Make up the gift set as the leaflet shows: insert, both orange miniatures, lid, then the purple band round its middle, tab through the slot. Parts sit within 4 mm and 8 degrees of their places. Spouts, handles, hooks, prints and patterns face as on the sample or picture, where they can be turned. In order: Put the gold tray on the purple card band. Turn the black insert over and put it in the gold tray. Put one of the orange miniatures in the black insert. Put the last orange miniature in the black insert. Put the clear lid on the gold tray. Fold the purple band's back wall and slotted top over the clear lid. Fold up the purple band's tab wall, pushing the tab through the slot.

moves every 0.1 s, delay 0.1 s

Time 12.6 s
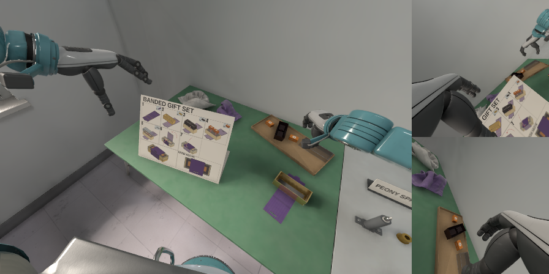C548 R591597340525594521506477597062t515508625i521585626m504585625e625556250 L456555332529595515436530430096t515512623i521394624m504394625e377559275

R504477515499488496500 L505495502501503498500
R503485509500493498500 L503497501501502499500
R501493504500497499500
L501500500
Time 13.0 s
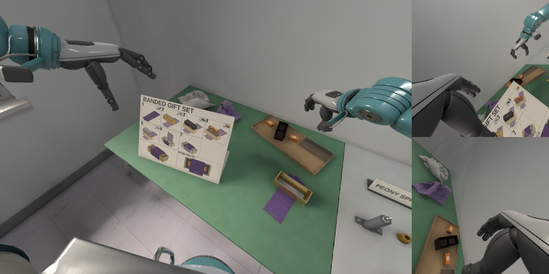C548 R592586347526593525486478597062t515508625i521585626m504585625e626550252 L458553333532594515433534434096t515512623i521394624m504394625e379560277

R500500501
hold
hold
R500502500 L500501500
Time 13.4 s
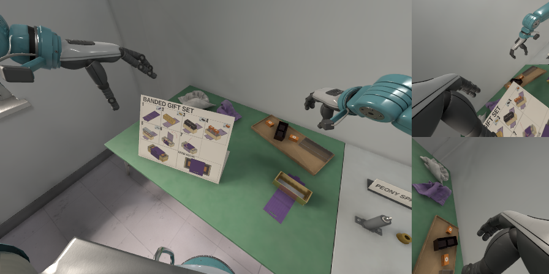C548 R592586347526593525486478597062t515508625i521585626m504585625e625550252 L458553333532594515432534434096t515512623i521394624m504394625e379560278

R500507500e500512500 L500506501e498503499
R500513500e500524501 L500512501e497508499
R500519500499499500500e500532502 L500518501499500500500e497514499
R500523501e500534502 L500522501e497517498
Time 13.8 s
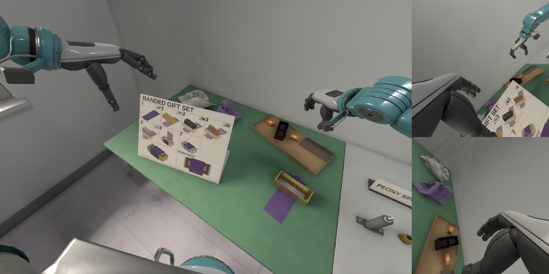C548 R592586347526593525486478597062t515508625i521585626m504585625e625552252 L458553332532594515432534434096t515512623i521394624m504394625e378559277

R500526500e500534502 L500526501e497519497
R500525500e500532502 L500525500e497520498
R500523500e501530503 L500522500e498520500
R500521501e501529503 L500521500e499520501
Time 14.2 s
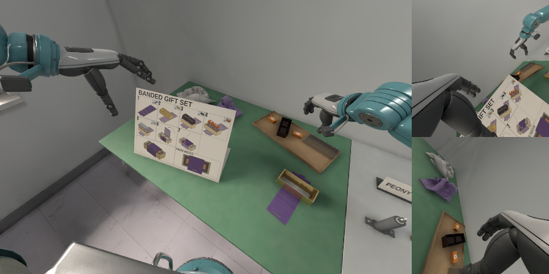C548 R592588344526593524485479597062t515508625i521585626m504585625e625558249 L458555330532594515433533434096t515512623i521394624m504394625e377558273

R501520500e501527503 L500520501e499520502
R500520500e501526503 L500520500e500521502
R500520500e501526504 L500520500e500521503
R500520500e501527504 L500520500e500523503
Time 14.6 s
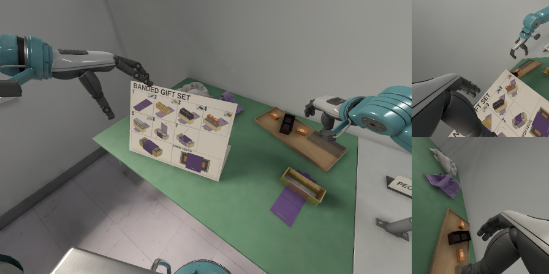C548 R591588340526593524485479597062t515508625i521585626m504585625e624561247 L457555326532594515433533434096t515512623i521394624m504394625e375558270

R500521500e501528504 L500521500e501524504
R500521500e501528504 L500521500e501526504
R500522500e501528504 L500522500e502527504
R500521500e501528504 L500521500e502526505
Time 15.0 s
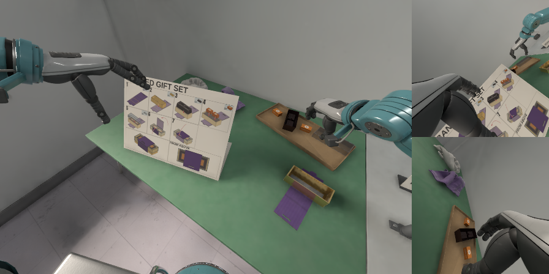C548 R590588337526593524485479597062t515508625i521585626m504585625e624564244 L456554323532594515433533434096t515512623i521394624m504394625e375559268

R500521500e501529504 L500521500e502527505
R500520500e501529504 L500520499e502527505
R500521500e501529504 L500521499e502527505
R500517499e501529505 L500518499e502525506
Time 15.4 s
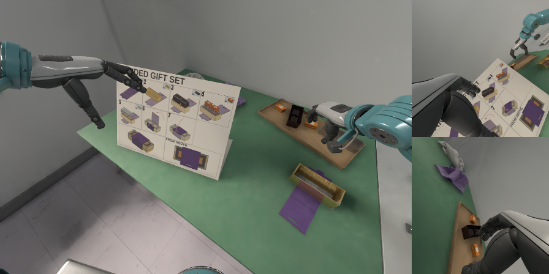C548 R589587332526593524485479597062t515508625i521585626m504585625e624566241 L455554318532594515433534434096t515512623i521394624m504394625e375562265

R500512499e500527506 L500513499e501519507
R500506499e499519505 L500506499e500511504
Re498509502 Le500504501
L500500499
